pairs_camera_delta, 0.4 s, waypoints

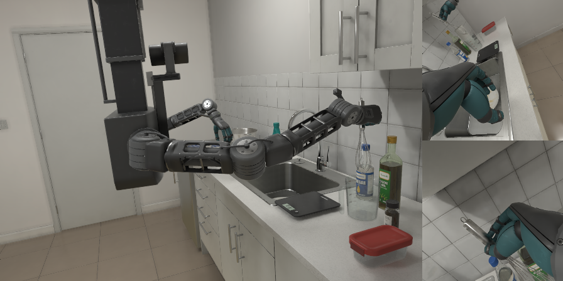R 569 -86 1110, 26 18 95, 96 -15 -23, 15, tips 15 29 124, 21 59 125, 4 57 125, -12 54 122. L 59 7 1632, 9 97 21, -60 -12 79, 47, tips 15 -16 125, 21 -78 126, 3 -78 126, -12 -78 122. Base. Camera 569, -9 -97 -21

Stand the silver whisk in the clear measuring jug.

R: position x=+0 y=+21 z=+11 rotation rx=-2.4 ry=-0.1 rz=-0.9 grip=-15 thumb thumb_x=+1 thumb_y=+21 thumb_z=-7 index index_x=+0 index_y=-10 index_z=-4 middle middle_x=+0 middle_y=-6 middle_z=-3 ring ring_x=+1 ring_y=-3 ring_z=-1 | L: position x=+0 y=+0 z=+0 grip=-1 thumb thumb_x=+0 thumb_y=+0 thumb_z=+0 index index_x=+0 index_y=+0 index_z=+0 middle middle_x=+0 middle_y=-1 middle_z=+0 ring ring_x=+0 ring_y=+0 ring_z=+0 | base forward=+0 left=+0 turn_left=+0.0
